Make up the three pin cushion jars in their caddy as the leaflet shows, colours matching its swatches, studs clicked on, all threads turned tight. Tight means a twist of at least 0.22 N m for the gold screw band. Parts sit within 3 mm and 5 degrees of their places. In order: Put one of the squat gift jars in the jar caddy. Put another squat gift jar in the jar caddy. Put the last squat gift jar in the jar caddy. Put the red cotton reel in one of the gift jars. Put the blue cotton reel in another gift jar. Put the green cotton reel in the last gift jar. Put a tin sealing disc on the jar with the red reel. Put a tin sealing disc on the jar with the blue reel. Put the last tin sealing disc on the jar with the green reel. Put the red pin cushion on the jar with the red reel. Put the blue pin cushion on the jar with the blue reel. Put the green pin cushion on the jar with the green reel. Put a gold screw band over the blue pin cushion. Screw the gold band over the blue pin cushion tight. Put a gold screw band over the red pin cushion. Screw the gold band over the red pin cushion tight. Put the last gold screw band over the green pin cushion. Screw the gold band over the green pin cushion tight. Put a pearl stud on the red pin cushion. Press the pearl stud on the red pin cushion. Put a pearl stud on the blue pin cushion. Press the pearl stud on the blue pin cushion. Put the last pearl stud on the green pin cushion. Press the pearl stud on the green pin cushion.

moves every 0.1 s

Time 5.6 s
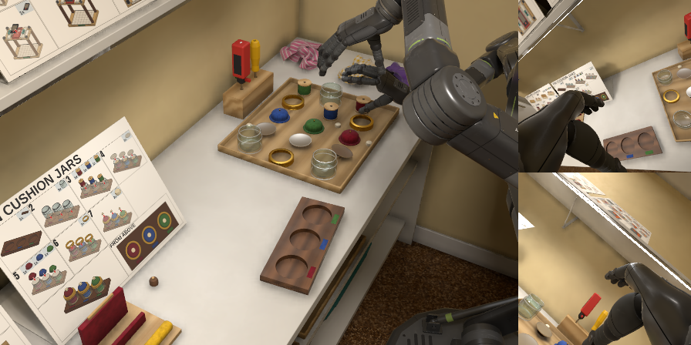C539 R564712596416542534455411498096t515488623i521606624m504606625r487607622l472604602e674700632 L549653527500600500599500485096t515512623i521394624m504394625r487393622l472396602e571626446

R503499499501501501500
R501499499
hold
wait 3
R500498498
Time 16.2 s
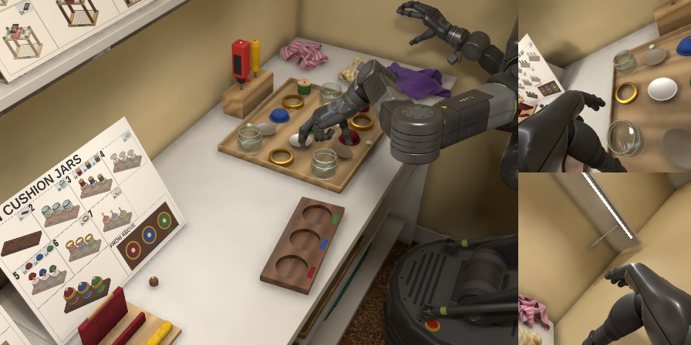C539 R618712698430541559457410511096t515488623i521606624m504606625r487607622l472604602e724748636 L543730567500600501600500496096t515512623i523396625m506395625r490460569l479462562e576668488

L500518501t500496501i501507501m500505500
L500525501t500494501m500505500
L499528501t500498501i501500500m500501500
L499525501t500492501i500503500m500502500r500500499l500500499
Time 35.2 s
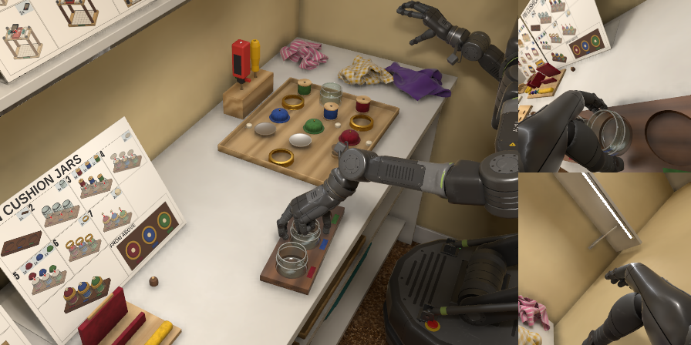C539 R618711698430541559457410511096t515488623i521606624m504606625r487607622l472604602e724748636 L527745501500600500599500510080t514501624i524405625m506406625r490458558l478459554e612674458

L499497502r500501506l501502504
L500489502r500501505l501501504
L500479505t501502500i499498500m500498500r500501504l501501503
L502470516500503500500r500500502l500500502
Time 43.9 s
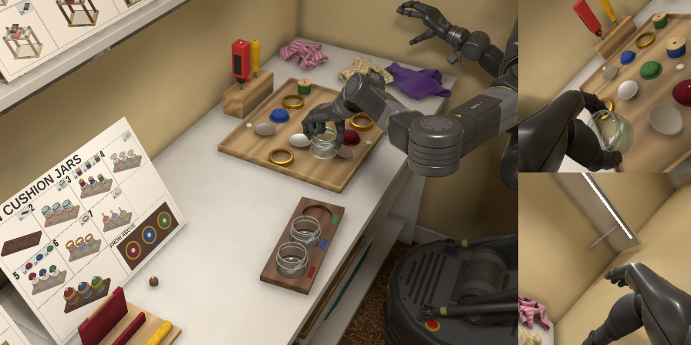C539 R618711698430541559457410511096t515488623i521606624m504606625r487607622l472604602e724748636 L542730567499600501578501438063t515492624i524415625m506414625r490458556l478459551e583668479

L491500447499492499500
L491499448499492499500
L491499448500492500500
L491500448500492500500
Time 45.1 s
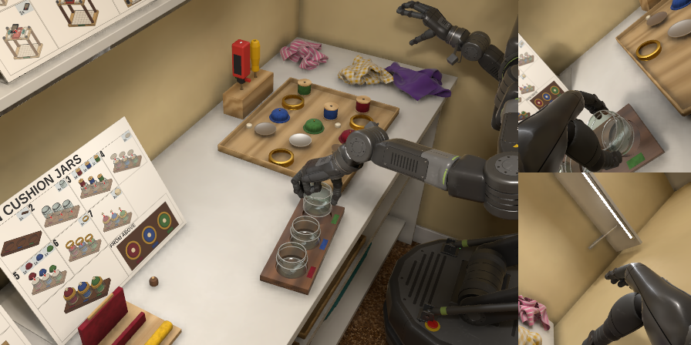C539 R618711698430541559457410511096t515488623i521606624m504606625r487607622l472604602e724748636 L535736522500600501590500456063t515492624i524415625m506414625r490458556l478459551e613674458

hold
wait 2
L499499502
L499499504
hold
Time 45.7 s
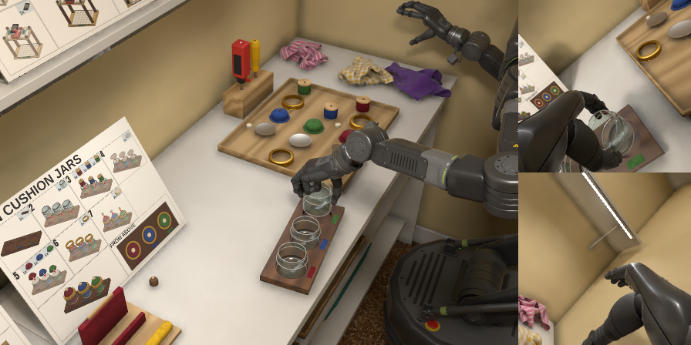C539 R618711698430541559457410511096t515488623i521606624m504606625r487607622l472604602e724748636 L535736522500600501590500456063t515492624i524415625m506414625r490458556l478459551e613674458

hold
hold
L500505501
L500510501
L500514501
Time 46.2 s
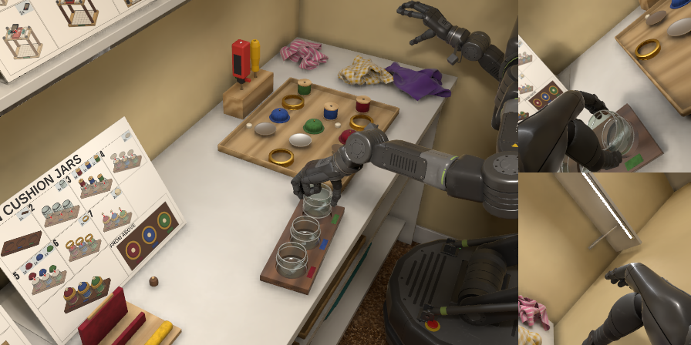C539 R618711698430541559457410511096t515488623i521606624m504606625r487607622l472604602e724748636 L535739522500600500590500456063t515492624i524415625m506414625r490458556l478459551e612674458

L500515501
L500513501
L500509501
L500506501
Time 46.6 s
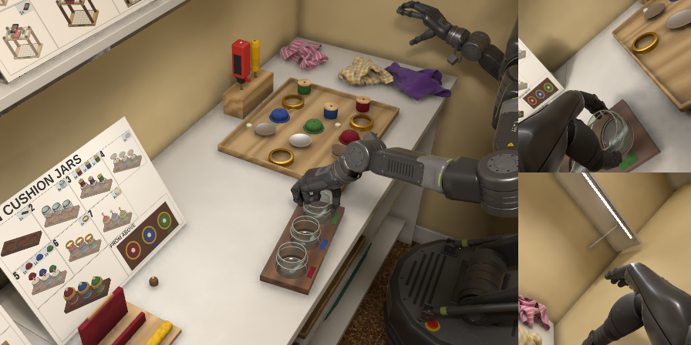C539 R618711698430541559457410511096t515488623i521606624m504606625r487607622l472604602e724748636 L535744522500600500590500456063t515492624i524415625m506414625r490458556l478459551e611674459

L499503501
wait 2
Lt500482499i499509500m500508499r500499500
Lt500494500i500503500m500503500r500499500
Lt500501500i500499500m500499500r500501500
Lt500501500i500499500m500499500r500501500
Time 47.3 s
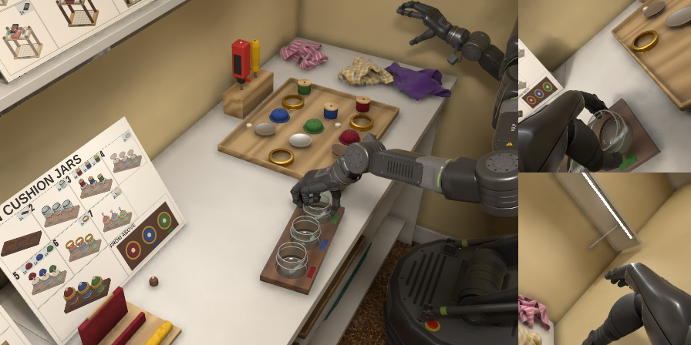C539 R618711698430541559457410511096t515488623i521606624m504606625r487607622l472604602e724748636 L535745522500600500590500456067t516495624i524413625m506413625r490458556l478459551e611674459

L500500501t500501500i500498500m500498500
Lt500502500i500498500m500498500
Lt500505500i500494500m500495500r500500501l500501501
Lt500507500i500493500m500493500r500502503l501502503
Lt500505500r500501506l501501505
hold
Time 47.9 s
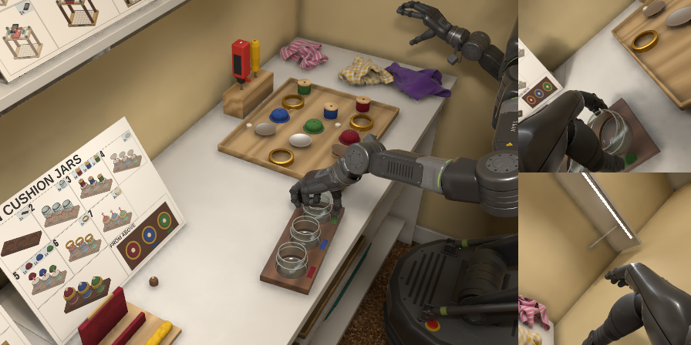C539 R618711698430541559457410511096t515488623i521606624m504606625r487607622l472604602e724748636 L535745522500600500590500456081t516501624i524406625m506406625r490460559l479460554e611674459

L499498501r500500503l500500502
L500489502r500500502l500500502
L501478505500501500500t499503500i500497500m500497500r500500502
L505469517500504500500t500508499i499493500m500492500r500500502l500500502
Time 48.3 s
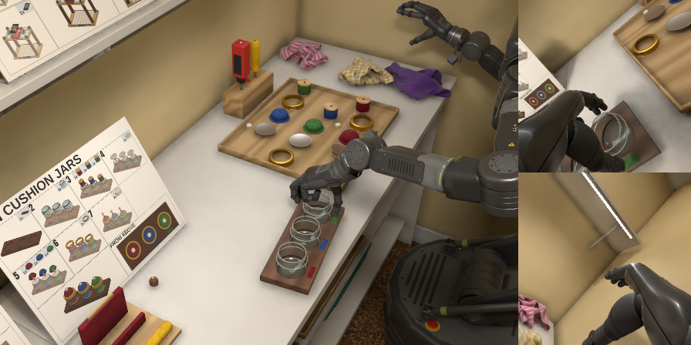C539 R618711698430541559457410511096t515488623i521606624m504606625r487607622l472604602e724748636 L536741523500600500590501456084t515503624i524404625m506404625r490459563l478460557e612674458

L510467530499508500500t500510499i500490499m500489500r500500502l500500502
L515477544499511500500i500493499r500500502
L518491552500514499500
L519499555500515499500l501501501
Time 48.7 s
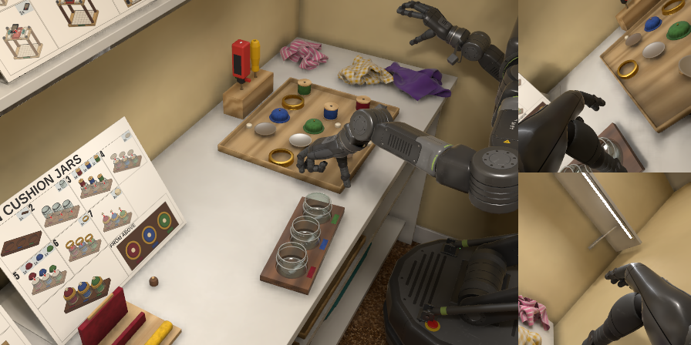C539 R618711698430541559457410511096t515488623i521606624m504606625r487607622l472604602e724748636 L541732539500600500582500443096t515512623i524394624m506394625r490459566l478460559e606673461

L519500555500515500500e467494519
L520499555500515500500e465491523
L520498556500516500500
L520500555500515500500
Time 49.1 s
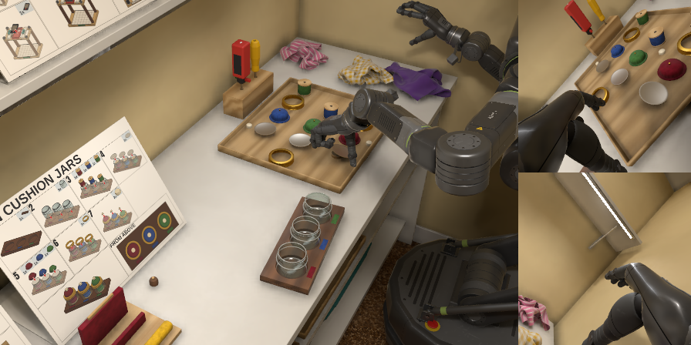C539 R618711698430541559457410511096t515488623i521606624m504606625r487607622l472604602e724748635 L548732558500600500570500428096t515512623i524394624m506393625r490459566l479461560e591670471

L520500555500515499500
L520500555500515499500
L519499556501515500500e467493543
L519499555501513500500e470494544
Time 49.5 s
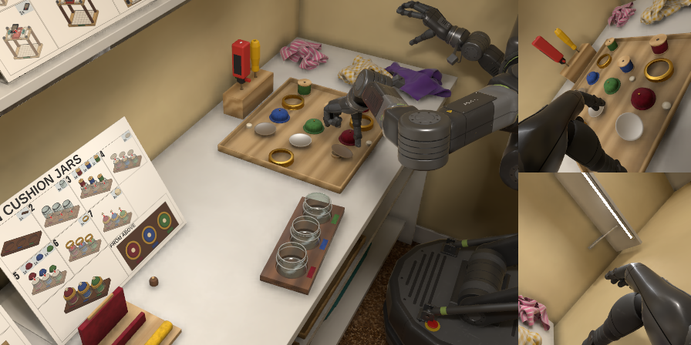C539 R618712698430541559457410511096t515488623i521606624m504606625r487607622l472604602e724748636 L558732584500600499550499413096t515512623i524394624m506393625r490459566l479461560e577668486

L520499555500511500500e472494548
L520499555500507500500e475497552
L520499554e479499555
L520500553e483501556
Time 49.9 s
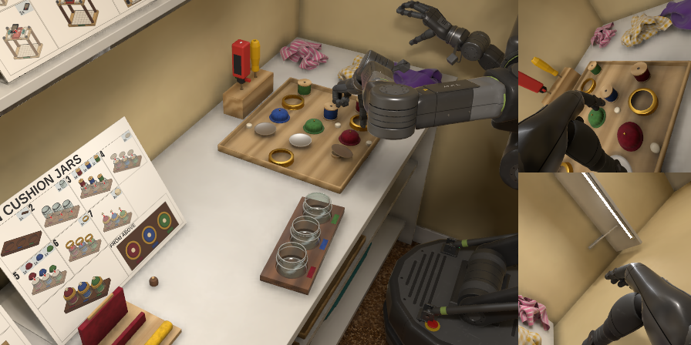C539 R618711698430541559457410511096t515488623i521606624m504606625r487607622l472604602e724747635 L566732607500600499540499409096t515512623i524394624m506393625r490459566l479461560e566666508

L520499554e487502559
L519499554e491502557
L519499554e496502559
L518500549
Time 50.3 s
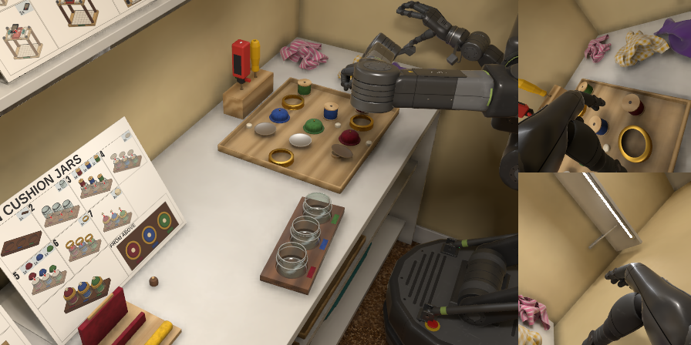C539 R618712698430541559457411511096t515488623i521606624m504606625r487607622l472604602e724748636 L574732630500600499540499409096t515512623i524394624m506393625r490459566l479461560e562667533

L516498543
L512499532
L508499520
L504499509
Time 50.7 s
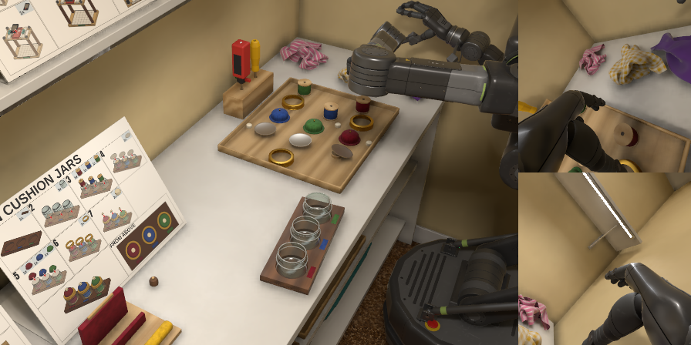C539 R618712698430541559457410511096t515488623i521606624m504606625r487607622l472604602e724748636 L579732644500600499541499409096t515512623i524394624m506393625r490459566l479461560e563668548

hold
hold
hold
hold
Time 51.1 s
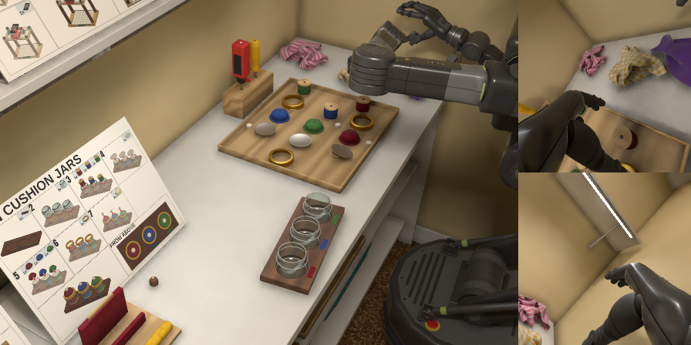C539 R618712698430541559457410511096t515488623i521606624m504606625r487607622l472604602e724748636 L579732645500600499541499409096t515512623i524394624m506393625r490459566l479461560e563668549

hold
L500500498
hold
hold
L499499499
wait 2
Li499500500m500505500
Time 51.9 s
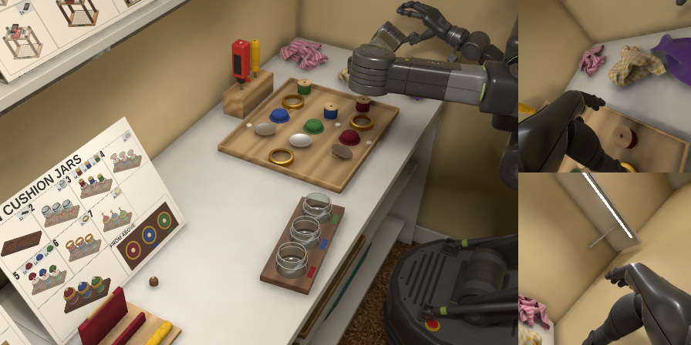C539 R618712698430541559457410511096t515488623i521606624m504606625r487607622l472604602e724748636 L579732644500600499540499409096t515512623i524394624m506393625r490459566l479461560e563668548

Li496500500m499526496
Li493500499m499551478
Li493500499m500553455
Lm501532460
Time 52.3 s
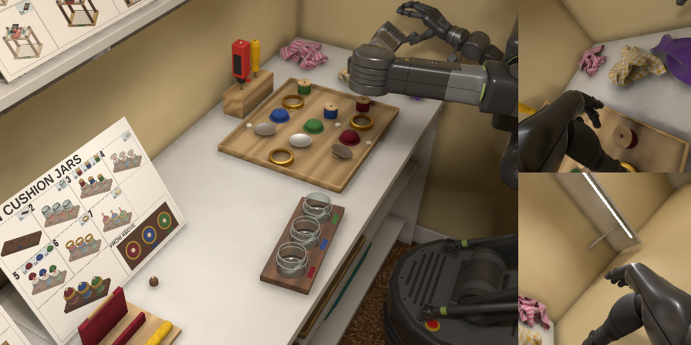C539 R618712698430541559457410511096t515488623i521606624m504606625r487607622l472604602e724748636 L579732644500600499541499409076t515512623i517397625m505447601r490459566l479461560e563668548

Li498497499m501510478
Lm501502493
Lm500500494
hold
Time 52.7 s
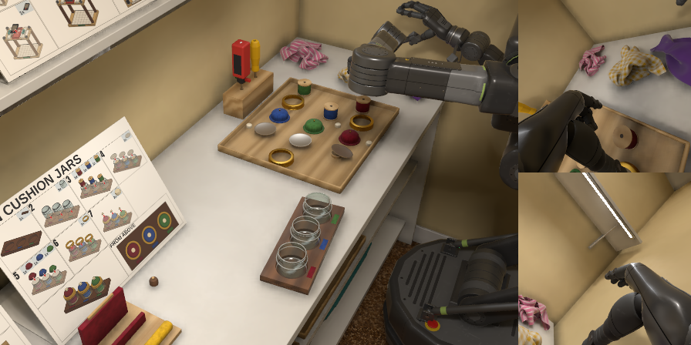C539 R618712698430541559457410511096t515488623i521606624m504606625r487607622l472604602e724748636 L579732644500600499541499409072t515512623i515395624m506457577r490459566l479461560e563668548

L500500499t500489502i500506502
L500502499t500483502i500511502
L500503499t500485501i500512501
L499504499t500489500i500511500
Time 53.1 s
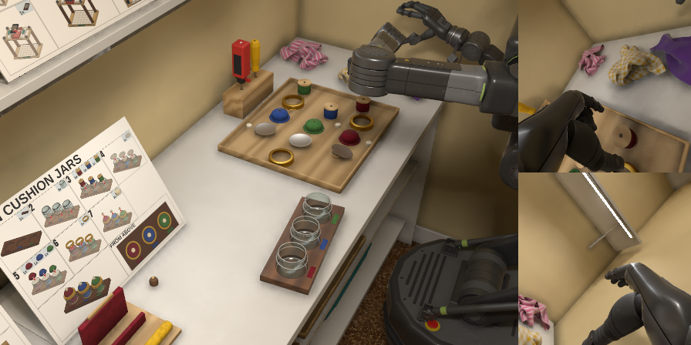C539 R618712698430541559457410511096t515488623i521606624m504606625r487607622l472604602e724748636 L579733644500600499541499409051t515497625i515406626m506456574r490459566l479461560e563668548

L499503499t500490499i500510499
L500503499t500487500i500511500
L500503500t500487500i500512500
L500504500t500490500i500512500
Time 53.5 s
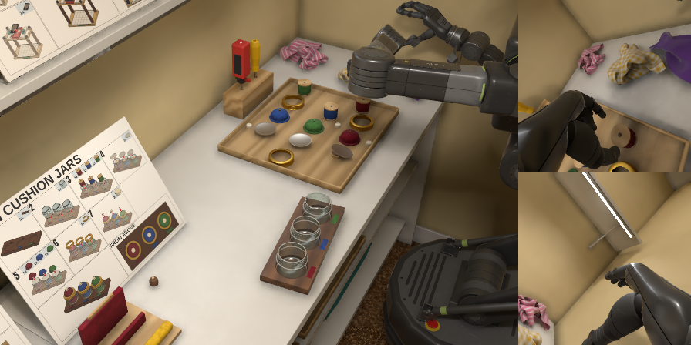C539 R618712698430541559457410511096t515488623i521606624m504606625r487607622l472604602e724748636 L579734644500600499541499409030t515483625i515420626m506456574r490459566l479461560e563669548

L500503500t500502500i500501500
L500503499t500497499i500505499m500500499r500500499l500500499
L500503499t499500500i500503500m500500501r500501500l500499500
L499504499t500496500i500505500m500500501
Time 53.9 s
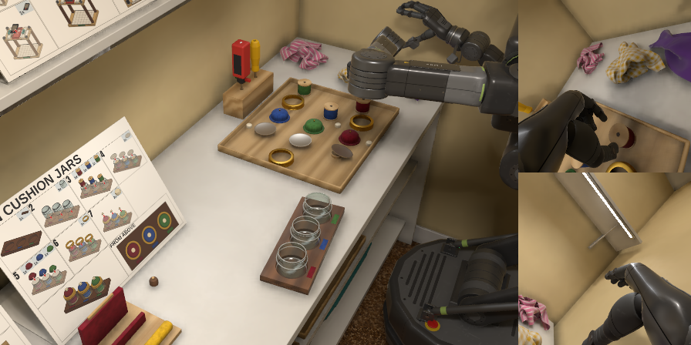C539 R618712698430541559457410511096t515488623i521606624m504606625r487607622l472604602e724748636 L579736644500600499541499409023t515479624i516427625m506456574r490460566l479461559e563670549

L499503499t500499500i500501500r500500501
L500503499t500492499i500507499m500500498r500499499l500500499
L500503499t500499500i499502500m500500499r500499500l500501500
L500503500t500497500i500504500
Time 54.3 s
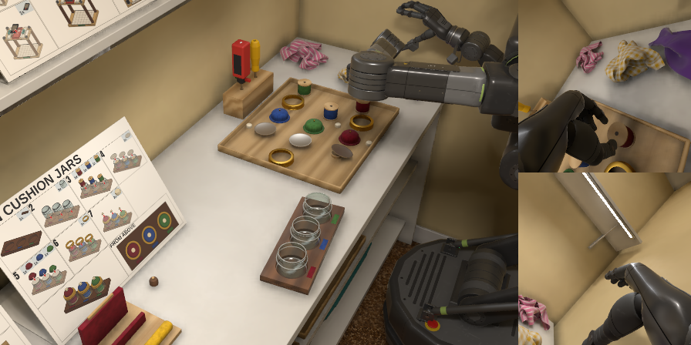C539 R618712698430541559457410511096t515488623i521606624m504606625r487607622l472604602e724748636 L579738644500600499541499409016t515475624i515432625m506456573r490459565l479461559e563671549

L500503500t500502501i500498501m500500501r500500501
L500503500i500499500
L500503499
L499503499
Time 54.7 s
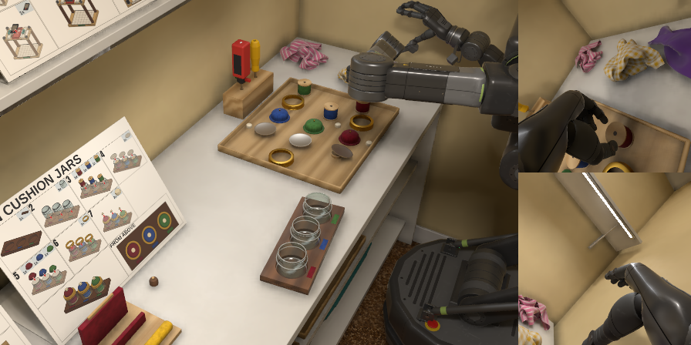C539 R618712698430541559457410511096t515488623i521606624m504606625r487607622l472604602e724748636 L579739644500600499540499409018t515476625i515430625m506457574r490459566l479461560e563672549

L500504499
L500504499
L500504499
L499503500
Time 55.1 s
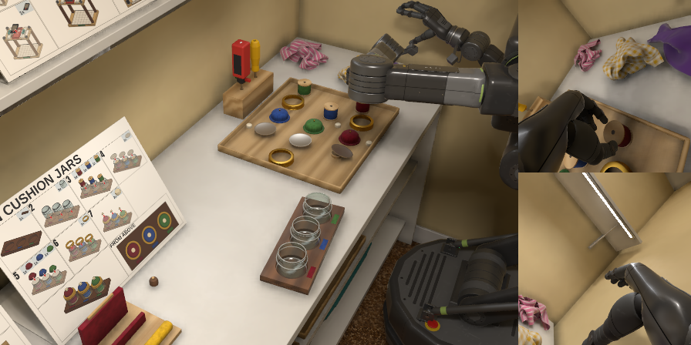C539 R618712698430541559457410511096t515488623i521606624m504606625r487607622l472604602e724748636 L579741644500600499540499409018t515477625i515430625m506457574r490459566l479461560e563673549

L499503500
L500503499
L500503499
L500503499
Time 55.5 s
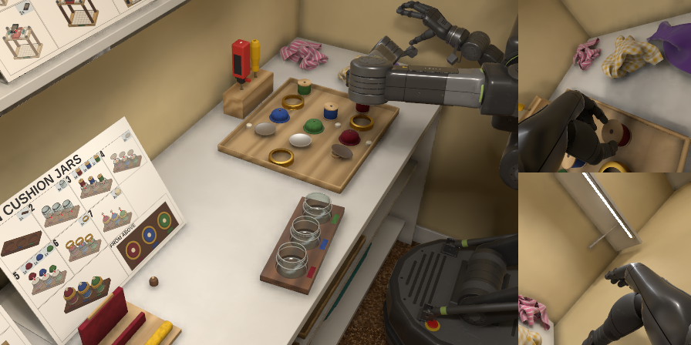C539 R618712698430541559457410511096t515488623i521606624m504606625r487607622l472604602e724748636 L579742644500600499540499409018t515477625i515430625m506456574r490459566l479461560e563674549

L500502500
hold
L500502499
Lt500500499
hold
Li499499501
L500500499
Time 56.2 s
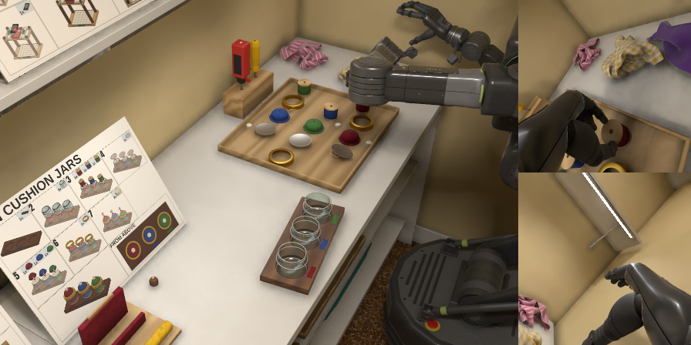C539 R618712698430541559457410511096t515488623i521606624m504606625r487607622l472604602e724748636 L579743644500600500540500409019t515477624i515431625m506457574r490459566l479461560e563675549

L500498499t500498500i500501500
Lt501495500i501505499m500500498r500500498l500499498
Lm500500497r500500497l501500497
Lt500497500m500500497r500500497l501500497
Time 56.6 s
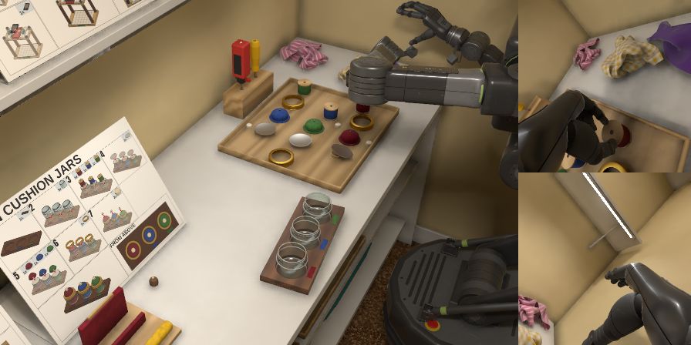C539 R618712698430541559457410511096t515488623i521606624m504606625r487607622l472604602e724748636 L579742644500600500541500409014t515474624i516433625m506457573r490459565l478461559e563674549

Lt500498500m500500497r500500497l500499498
Lm500500497
Lr500499498l500499499
hold
